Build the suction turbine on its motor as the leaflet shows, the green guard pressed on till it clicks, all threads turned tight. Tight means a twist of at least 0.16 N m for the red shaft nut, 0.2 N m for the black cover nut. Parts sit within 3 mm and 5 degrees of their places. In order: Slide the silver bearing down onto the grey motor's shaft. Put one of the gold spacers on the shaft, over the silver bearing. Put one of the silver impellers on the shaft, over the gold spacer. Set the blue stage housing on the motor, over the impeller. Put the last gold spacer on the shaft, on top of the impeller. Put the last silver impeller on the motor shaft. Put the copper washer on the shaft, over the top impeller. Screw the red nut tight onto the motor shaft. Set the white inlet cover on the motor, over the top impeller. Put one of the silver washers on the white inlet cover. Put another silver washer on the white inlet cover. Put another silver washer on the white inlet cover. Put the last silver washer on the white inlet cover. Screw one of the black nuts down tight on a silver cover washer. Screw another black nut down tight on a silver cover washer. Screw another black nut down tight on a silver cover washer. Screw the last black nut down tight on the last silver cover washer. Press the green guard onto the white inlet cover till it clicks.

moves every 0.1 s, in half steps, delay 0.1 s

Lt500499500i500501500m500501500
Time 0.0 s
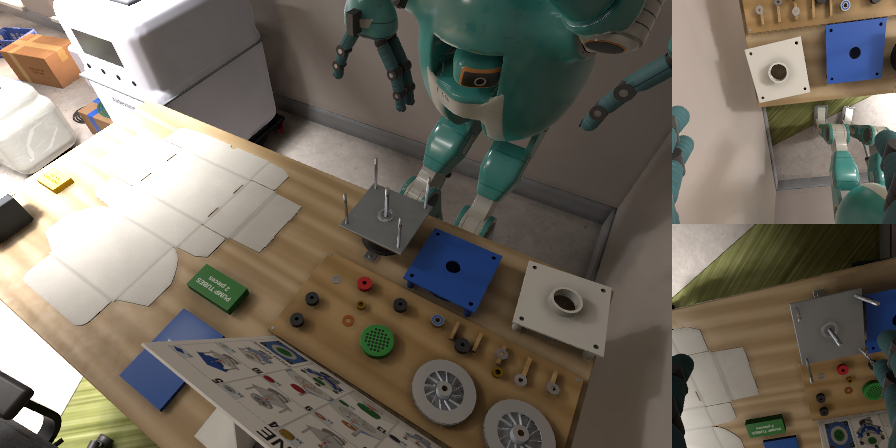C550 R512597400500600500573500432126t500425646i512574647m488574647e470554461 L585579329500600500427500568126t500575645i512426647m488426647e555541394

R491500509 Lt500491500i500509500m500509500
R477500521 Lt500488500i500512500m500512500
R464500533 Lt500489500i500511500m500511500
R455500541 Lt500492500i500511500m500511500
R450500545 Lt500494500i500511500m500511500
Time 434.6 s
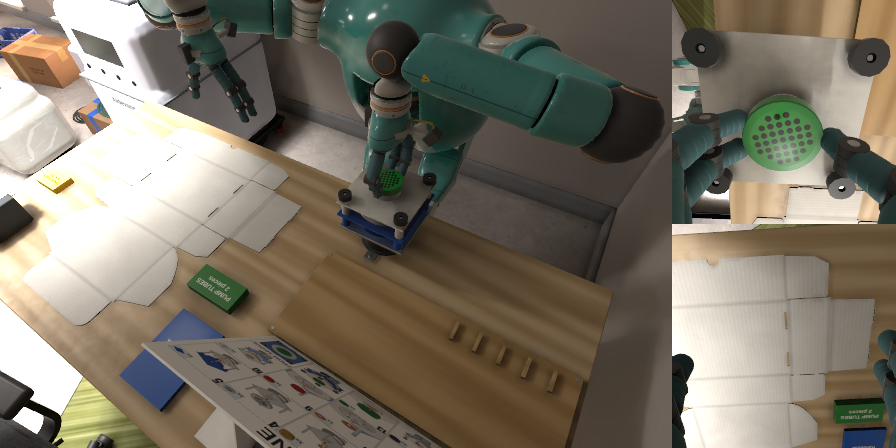C550 R438615421500600499583499444126t500425646i512574647m488574647e403591479 L517630375501600502445502417049t500534645i512467646m488467646e585587349

L500506500
hold
hold
L500504500
L500508500t500489498i500508499m500508499
Lt500496500i500503500m500503500
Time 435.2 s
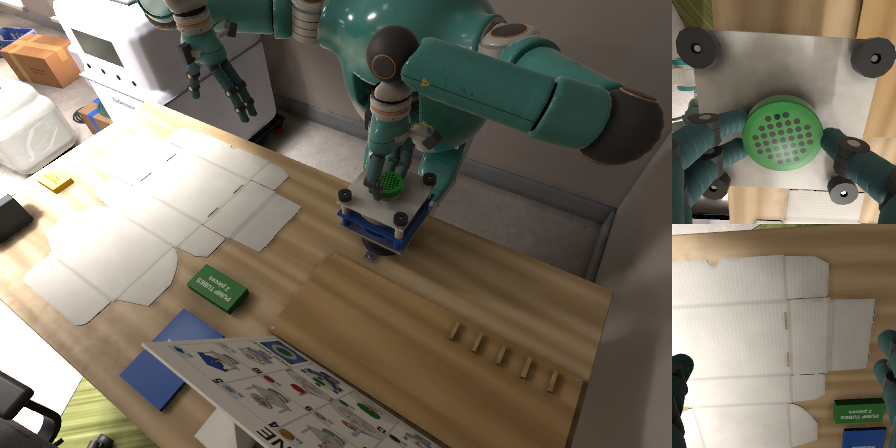C550 R438615421500600499583499444126t500425646i512574647m488574647e403591479 L517632375501600502445502417049t500534645i512467646m488467646e585588349

Lt500501500i500499500m500499500
Lt500502500i500498500m500498500
Lt500503500i500497500m500497500
Lt500504500i500496500m500496500
Lt500505500i500495500m500495500
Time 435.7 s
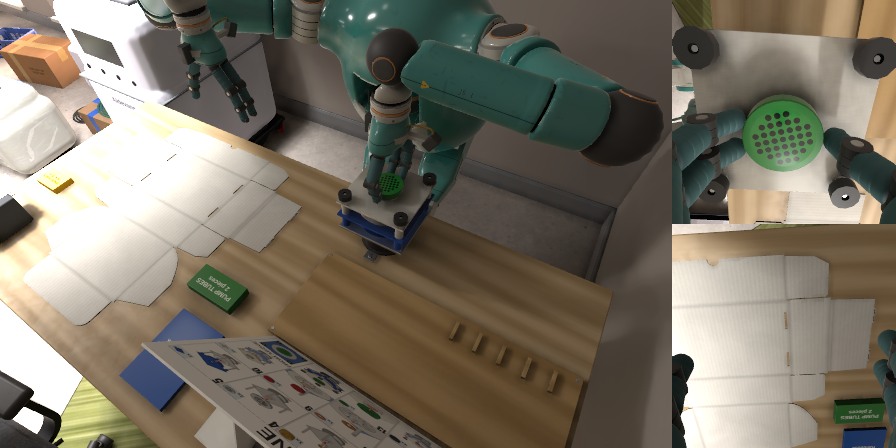C550 R438615421500600499583499444126t500425646i512574647m488574647e403591479 L517633375501600502445502417055t500537645i512465647m488465646e586588349

Lt500503500
hold
hold
L500498500
L500486500
L500474500t500496500i500504500m500504500
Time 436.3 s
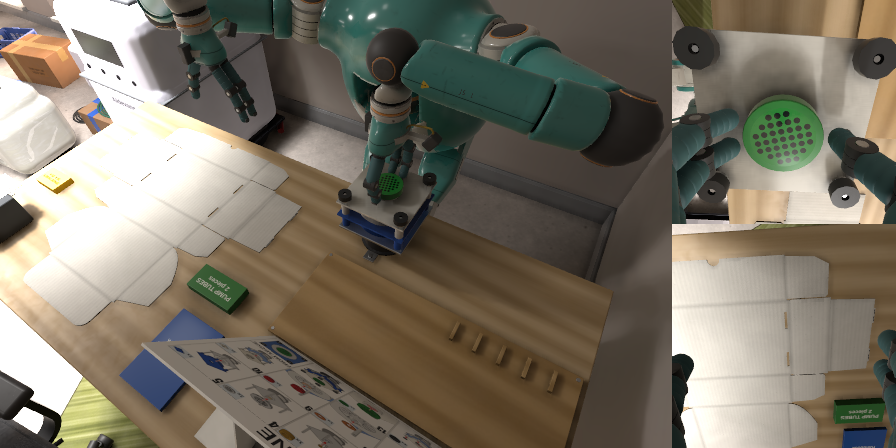C550 R438615421500600499583499444126t500425646i512574647m488574647e403591479 L517632375501600502445502417063t500541645i512460647m488461646e586588349

L500478502t500488500i500512500m500512500
Lt500488500i500512500m500512500
Lt500488500i500512500m500512500
Lt500498500i500501500m500501500
L500504500t500494498i500505499m500505499
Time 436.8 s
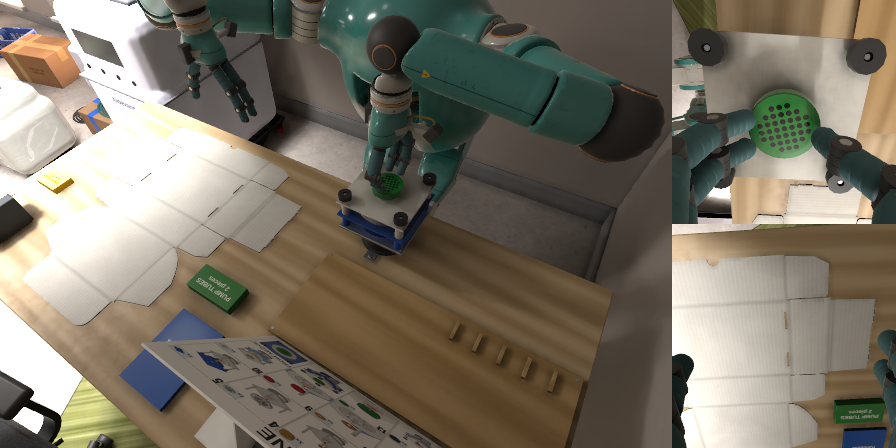C550 R438615421500600499583499444126t500425646i512574647m488574647e403591479 L517629375501600502445502417036t500527646i512473647m488473647e585586349

L500510500t500498500i500502500m500502500
L500512500t500494499i500505499m500504499
L500512498t500492498i500506499m500506499
L500518498t500496499i500503500m500503500
L500522500t500496499
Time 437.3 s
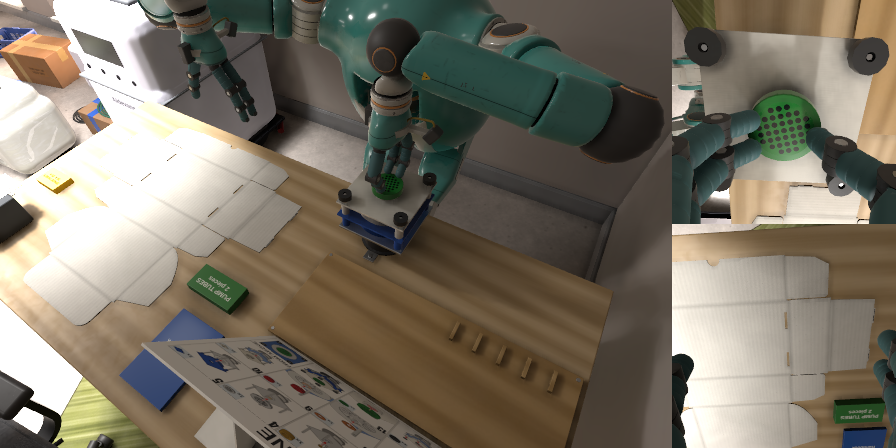C550 R438615421500600499583499444126t500425646i512574647m488574647e403591479 L517630375501600502445502417029t500523644i512476646m488477646e585587349

L500524498t500496500i500504500m500502500
L500524498i500505500m500503500
L500524498t500495499i500505500m500503500
Lt500494499i500506500m500504500
Lt500493498i500507499m500505499
Lt500493498i500507499m500506499
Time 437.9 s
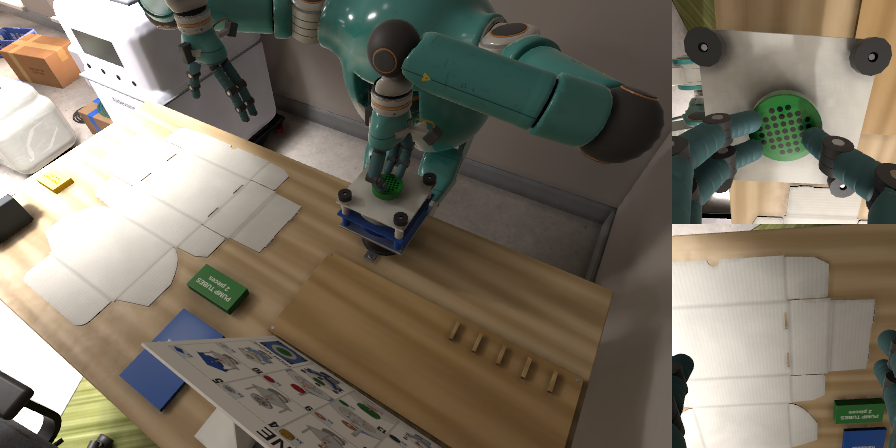C550 R438615422500600499583499444126t500425646i512574647m488574647e403591479 L518630375501600502445502417027t500521644i512476645m488478645e585587349

Lt500493498i500508499m500506499
hold
Lm500505500
L497514492t500500501i500505501m500504501
L497508492t500502501i500504501m500502501
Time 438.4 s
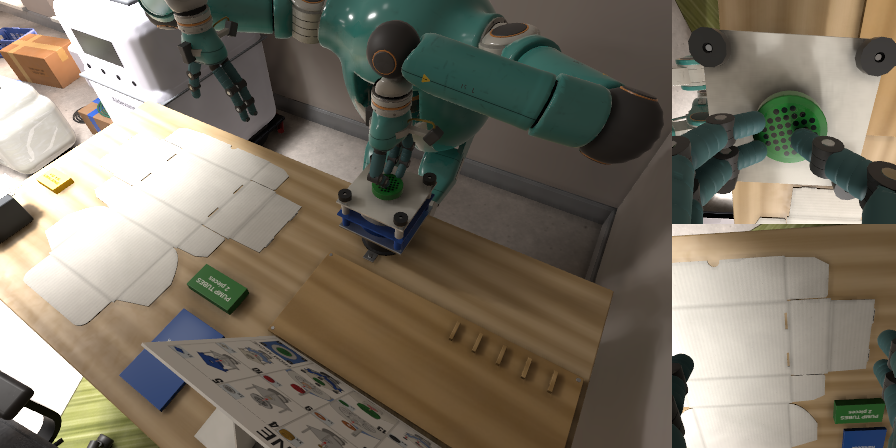C550 R438615422500600499583499444126t500425646i512574647m488574647e403591479 L518630376502600503445503417016t500513642i512479644m488481644e585587349

L497500492t500509503i500499502m500498502
L497494494t500509503i500500502m500497502e502492502
L498492498e503486504
Lt500507501i500496501m500494501e500494502
Lt500514500i500487500m500487500
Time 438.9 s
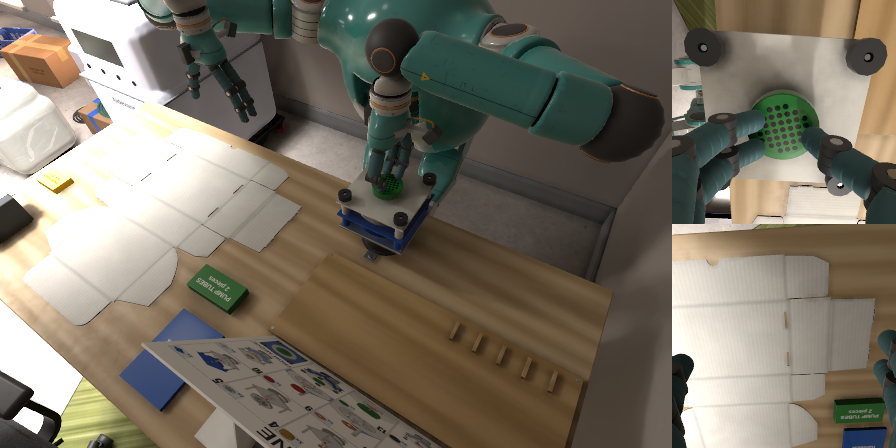C550 R438615421500600499583499444126t500425646i512574647m488574647e403591479 L517629375501600502445502417026t500522645i512478647m488479647e585586349

Lt500518500i500482500m500482500
hold
hold
hold
Lm500499500
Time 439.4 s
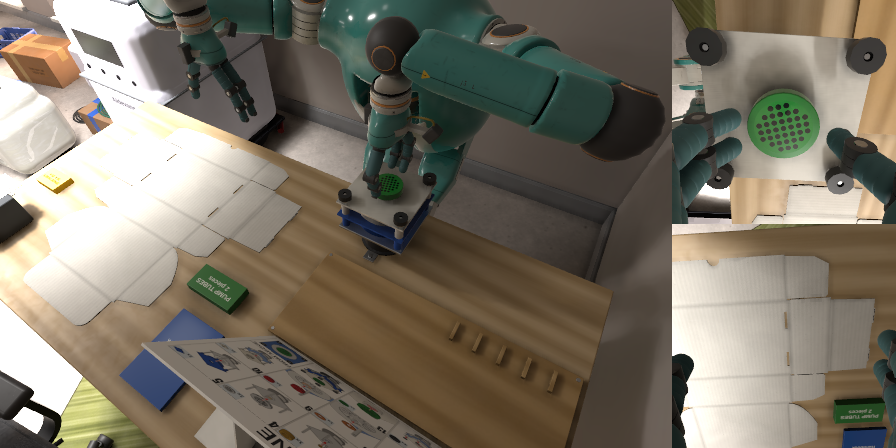C550 R438615421500600499583499444126t500425646i512574647m488574647e403591479 L517629375501600502445502417062t500540645i512461647m488461647e585586349

L500510500
L500520498
L500518498
L500510500t500496500i500504500m500504500
L500504500t500495500i500505500m500505500
